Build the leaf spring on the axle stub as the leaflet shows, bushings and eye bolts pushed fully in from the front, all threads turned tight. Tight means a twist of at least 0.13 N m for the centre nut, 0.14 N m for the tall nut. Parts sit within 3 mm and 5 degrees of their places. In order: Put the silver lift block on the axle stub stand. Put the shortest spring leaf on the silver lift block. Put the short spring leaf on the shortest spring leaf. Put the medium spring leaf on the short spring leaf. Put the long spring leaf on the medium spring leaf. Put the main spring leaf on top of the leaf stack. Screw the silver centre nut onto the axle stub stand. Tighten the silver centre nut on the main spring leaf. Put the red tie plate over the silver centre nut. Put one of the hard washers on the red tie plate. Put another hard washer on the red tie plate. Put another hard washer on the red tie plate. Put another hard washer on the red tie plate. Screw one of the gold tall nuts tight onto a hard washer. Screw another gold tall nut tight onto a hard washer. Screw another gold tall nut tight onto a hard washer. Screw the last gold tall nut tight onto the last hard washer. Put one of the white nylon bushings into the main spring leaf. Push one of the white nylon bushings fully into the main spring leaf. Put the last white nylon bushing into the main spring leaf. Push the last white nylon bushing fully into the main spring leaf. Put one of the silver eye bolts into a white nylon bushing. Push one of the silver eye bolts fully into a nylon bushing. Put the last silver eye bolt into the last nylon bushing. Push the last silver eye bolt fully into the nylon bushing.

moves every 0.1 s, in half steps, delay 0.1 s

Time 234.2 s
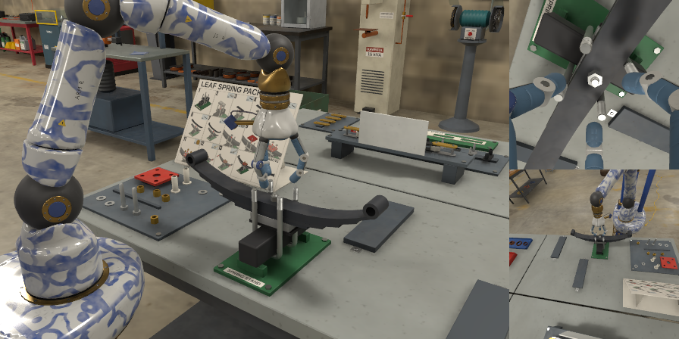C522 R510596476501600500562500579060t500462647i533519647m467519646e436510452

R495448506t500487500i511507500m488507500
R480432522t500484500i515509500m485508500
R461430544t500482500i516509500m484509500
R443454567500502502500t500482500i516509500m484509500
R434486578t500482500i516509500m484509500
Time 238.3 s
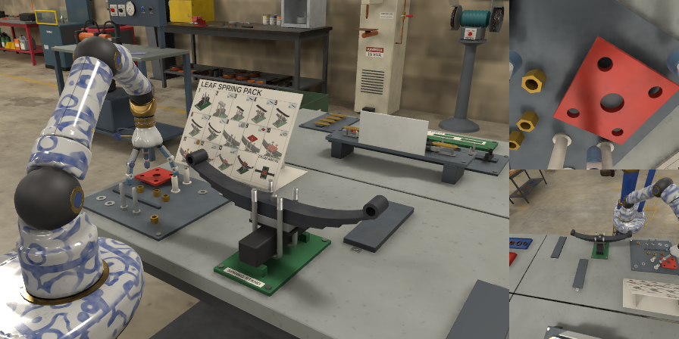C522 R420635578500600500565500576141t500422647i568539646m432539647e417539505

hold
R500500500
Rt500503500i497498500m502499500
Rt500505500i495497500m504498500
R500498500
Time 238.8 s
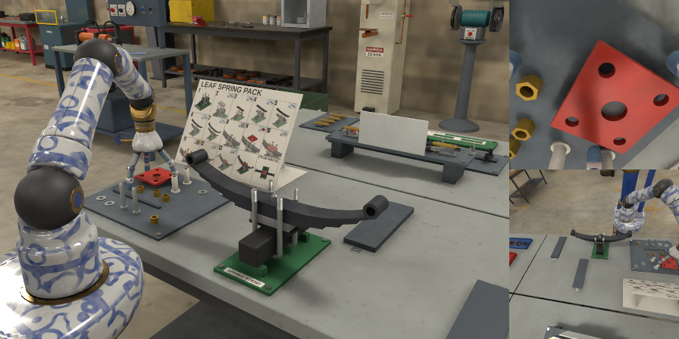C522 R420637577501600500565500576137t500424647i566538647m433539647e417540505

Rt500503500i496497500m503498500
Rt500502500i496497500m503498500
Rt500502500i496498500m503498500
Rt500502499i496498500m503498499
Rt500503499i495498500m503498499
Rt500503500i495497500m503498500
Rt500504500i499500500m505497500
Rt500504500m505497500
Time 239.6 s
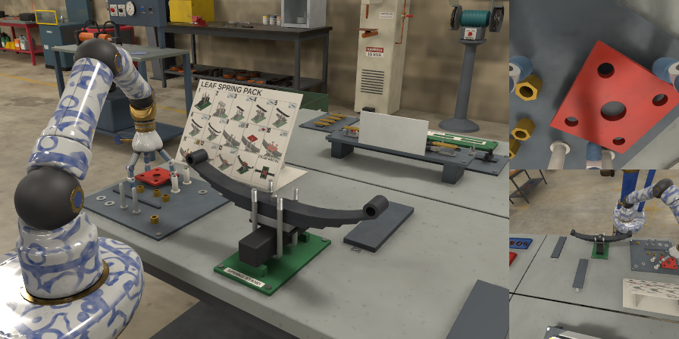C522 R420637578501600500565500576118t500432647i557533646m442534647e417540505

Rt500504500
Rt500503500m499500500
Rt500503500m499501500
Rt500503500
Rt500503500
hold
Rt500502500
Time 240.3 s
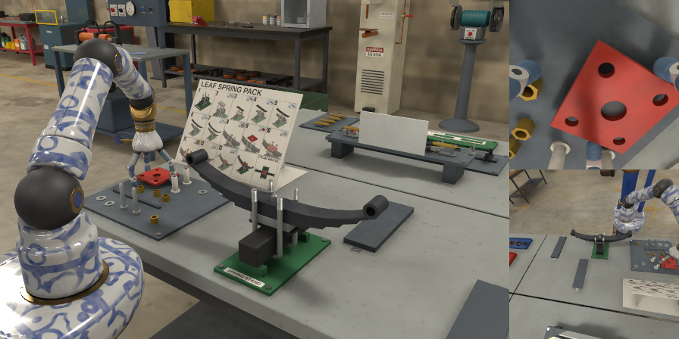C522 R420637577501600500565500576113t500439647i558533646m443533646e417540505

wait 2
Rt500501500
hold
Ri494497501m506497501
Rt500509500i482490501m518490501
Rt500520499i469482498m531483498
Rt500525497i461479495m538479494
Rt500518498i462482495m538482494
Rt500508499
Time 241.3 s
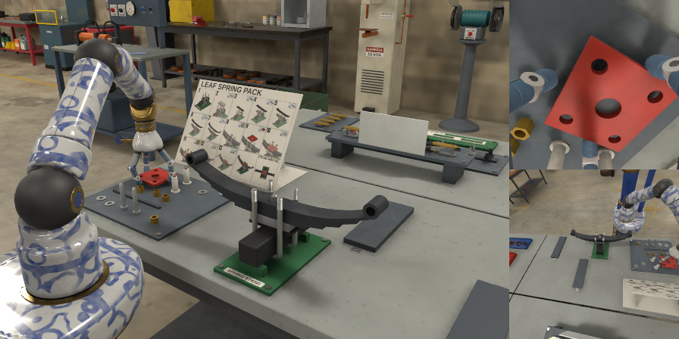C522 R420637578501600500565500576091t500459646i555524647m446523647e417540505

Ri462487495
Ri462488495
Rm538489495
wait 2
R500490500
R500478500
R500460500t500508498i462489495m538490494
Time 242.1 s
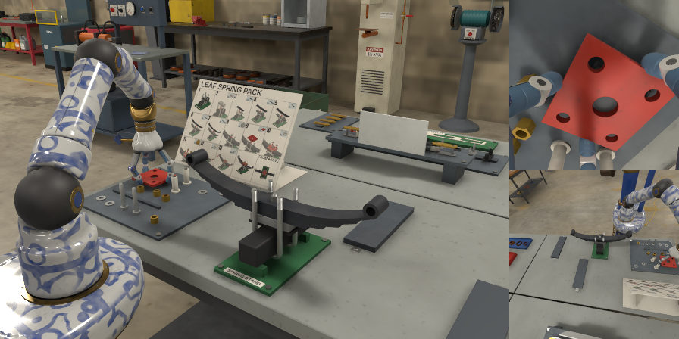C522 R420637577500600499565500576090t500459646i555522647m446522647e417540505

R502442498
R505416494
R509398489
R516392480
R523394472500498502500
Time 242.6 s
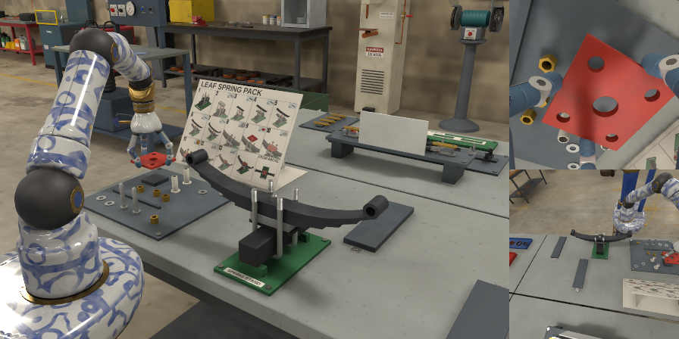C522 R421620576501600500565500576090t500460646i555522647m446522647e417533500

R532400463i461489495
R541406452
R550420441m539491495
R557432431
R562448424m539491494
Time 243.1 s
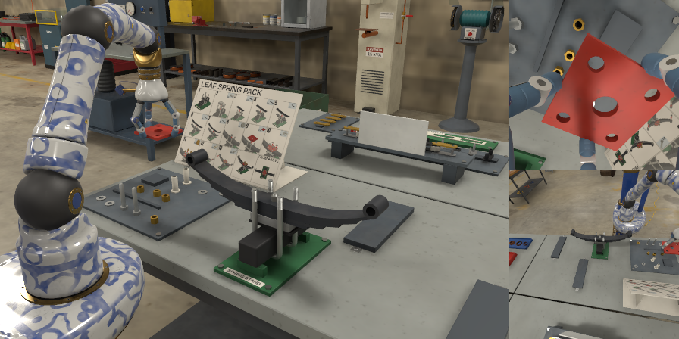C522 R430596566500600500564500577090t500460646i555522647m446522647e419521487

R564458420500498500500i461490495
R569472419
R571480417
R571488415
R571494415
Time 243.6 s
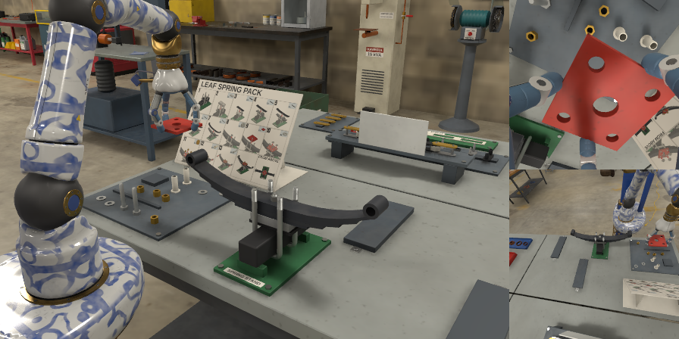C522 R447587545500600501563500577090t500460646i555522647m446522647e422512470

R571496415
R571496415
R571496415
R571496415
R571496415498498500500
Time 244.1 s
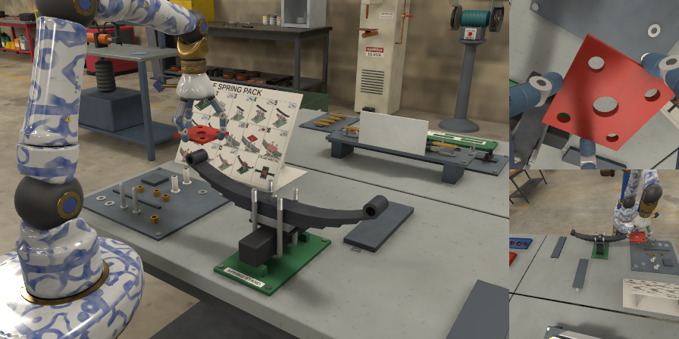C522 R466587523500600501563500577090t500460646i555522647m446522647e422508457

R571496415
R571496413i460491495
R571496413500500498500
R569496415m540491494
R569496417
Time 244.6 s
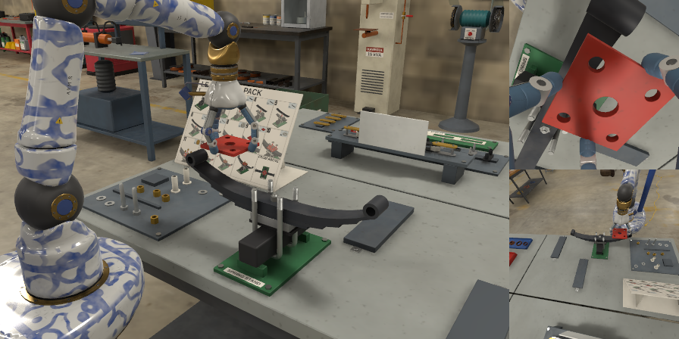C522 R485587500500600500562500578090t500460646i555523647m446522647e424507451

R569496415t500507499
R569500415
R564516422
R555536435498498498500
R534548461
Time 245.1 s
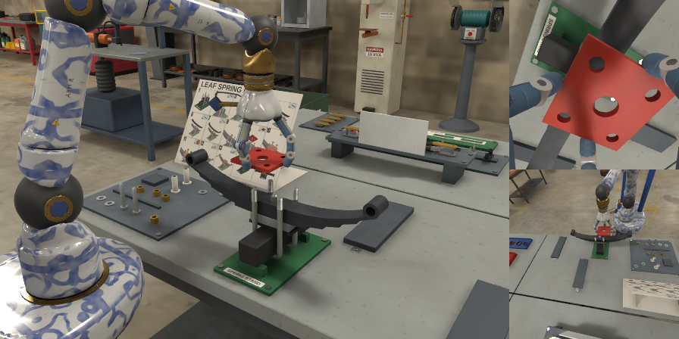C522 R503588479499600501562500578090t500460646i555523647m446522647e430508450

R512550483
R500532496m540492494
hold
hold
Rm540491494
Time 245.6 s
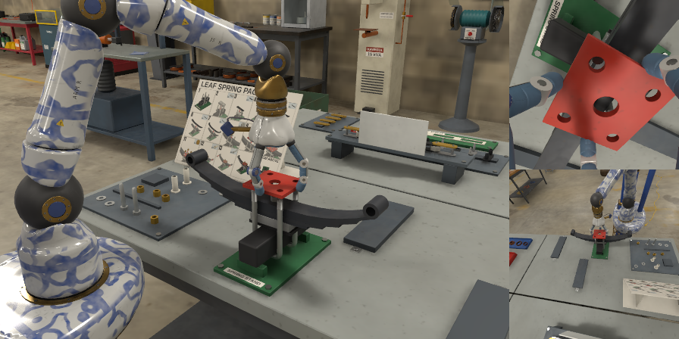C522 R508598473500600500562500579090t500460646i555523647m446523647e435510451

hold
hold
R500504500
R500512500i459491494
R500514500500502500500
R500510500
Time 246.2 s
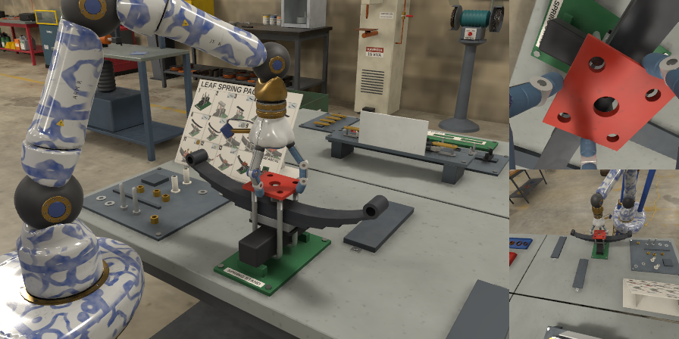C522 R508600473500600500562500579090t500460646i555523647m446523647e435510451

hold
R498498500
hold
hold
R500504500
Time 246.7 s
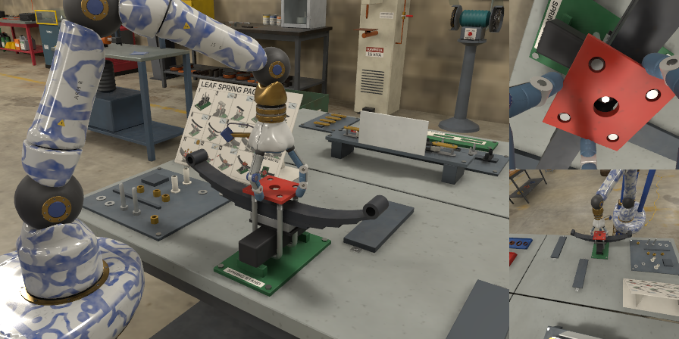C522 R507602473500600499562500578090t500460646i555523647m446523647e436510452

R500512500
R500514500t500506499
R500512500
R500512500
R498516500t500505499i469488497m530489497
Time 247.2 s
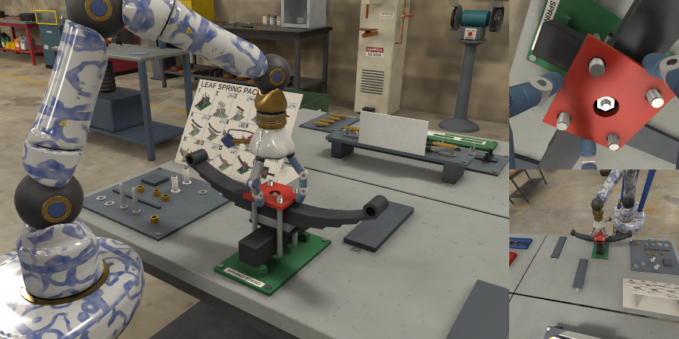C522 R508605473500600499562500578090t500460646i555523647m446523647e437510452

R500510500t500502500i489498501m511498501
Rt500499500i500501500m500501500
Rt500499500i501501500m499501500
Rt500498499i501501500m499501500
Rt500497500i502502501m499502501
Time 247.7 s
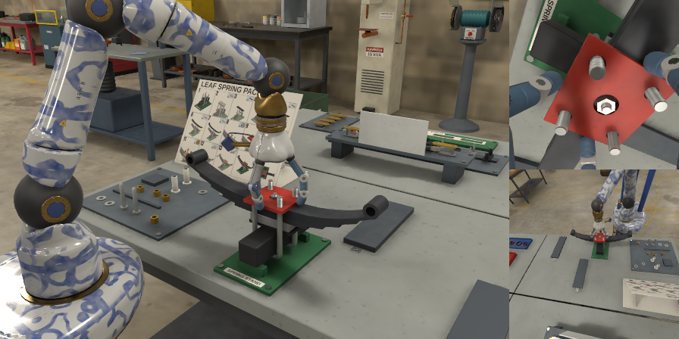C522 R508606473501600500562499578093t500459646i557523647m444523647e437511452

Rt500493500i505505500m496505500
Rt500482501i510511500m490510500
Rt500481501i511515500m489512499
Rt500486500i510512498m491512498
R498504500i504510498m496509498
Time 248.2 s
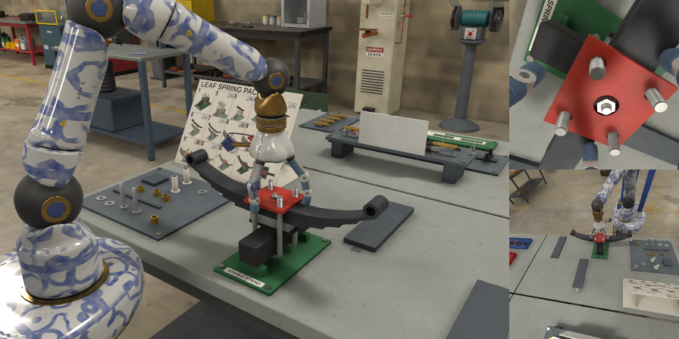C522 R508607473501600500562499578125t500440647i568535647m434534647e437511452

Ri499504499m501505499
Ri495499501m503500501
R500498500i494495501m504497501
R500496500i494495501m505496501
Ri495496500
